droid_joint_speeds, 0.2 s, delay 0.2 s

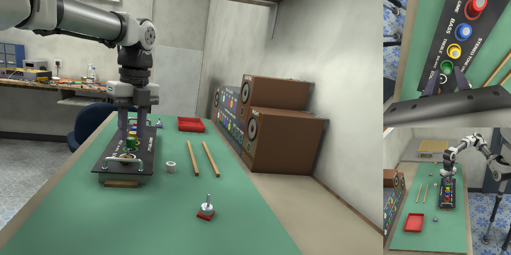R joints 77 108 -79 125 -69 88 -66, 608 -68 88, 0 -1 -100, 89 45 0, 35. Torso joints 571. Base. Camera 579 -616 272, 29 92 -27, 95 -27 12

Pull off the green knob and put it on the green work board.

[-0.01, -0.02, -0.05, 0.01, -0.04, -0.03, 0.01, 0.68, 0.000, 0.000, 0.000, 0.00]
